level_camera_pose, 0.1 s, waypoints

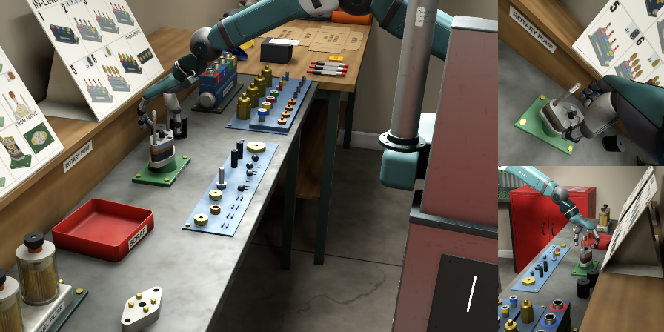R -192 553 1390, 1 100 1, -95 1 31, 66, tips 15 4 125, 20 91 126, 4 78 123. Base. Camera 1472, 1 42 91, 100 -3 0
R452638597501600501405501531066t500500500i500500500m500500500 B500500500

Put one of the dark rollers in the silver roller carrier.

R452638597501600501405501531071t500485498i495514498m502465456 B501500500
